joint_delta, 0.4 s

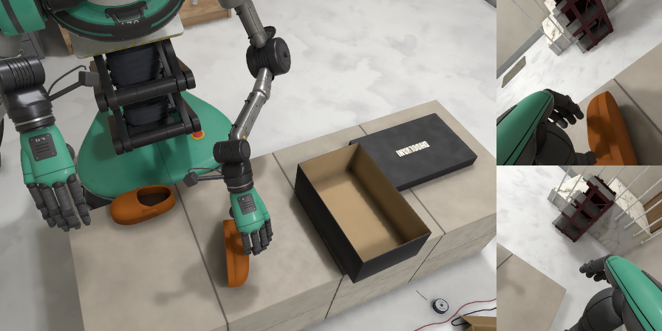R joints 50 33 -14 135 28 -108 33, 540 -193 369, 0 0 -100, 100 1 0, 96, tips 15 -12 123, 21 106 124, 4 106 125, -13 107 122, -28 104 102. L joints 43 23 -40 99 2 -67 44, 599 101 103, 0 0 -100, -100 1 0, 50, tips 15 -14 125, 21 -80 126, 4 -80 125, -12 -80 121, -27 -82 109. Torso joints 23. Camera 1048 -70 985, -57 23 -78, 38 92 0

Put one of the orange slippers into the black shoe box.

Rt500500500i500500500r500500500 L496417519477372409646513t500507500i500494500m500494500r500494500l500495500
